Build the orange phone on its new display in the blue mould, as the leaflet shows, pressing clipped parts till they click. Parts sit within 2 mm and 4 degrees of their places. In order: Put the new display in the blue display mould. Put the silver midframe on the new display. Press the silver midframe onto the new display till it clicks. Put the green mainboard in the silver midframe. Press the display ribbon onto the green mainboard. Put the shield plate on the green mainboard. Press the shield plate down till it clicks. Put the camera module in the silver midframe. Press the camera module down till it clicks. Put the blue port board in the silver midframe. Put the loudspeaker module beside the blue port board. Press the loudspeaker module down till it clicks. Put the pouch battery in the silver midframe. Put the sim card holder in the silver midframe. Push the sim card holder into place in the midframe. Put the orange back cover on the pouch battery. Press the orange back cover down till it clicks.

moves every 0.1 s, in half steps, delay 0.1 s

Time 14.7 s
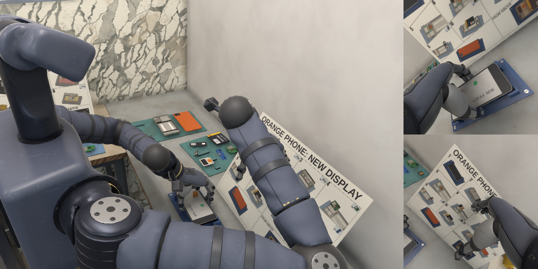C532 R540629414500600500578500563096t515488623i521606624m504606625r487607622l472604602e549613330 L502678431501600501409502458070t514496624i524412625m506411625r490458556l478458551e437651487

L501510502504498505500
L503510500
L502510499
hold
hold
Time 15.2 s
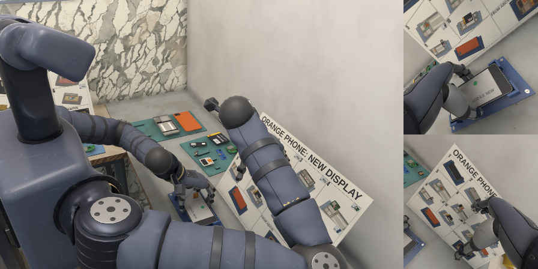C532 R540629414500600500578500563096t515488623i521606624m504606625r487607622l472604602e549613330 L502680431499600503410501457070t514496624i524412625m506411625r490458556l478458551e437652486

Lt501489500
hold
Lt501492500i500504500m500504499
Lt500497500i500501500m500501500
Lt500501500i500499500m500499500
Lt500502500i500498500m500498500
Lt500503500i500497500m500496500
Lt500504500i500496500m500495500
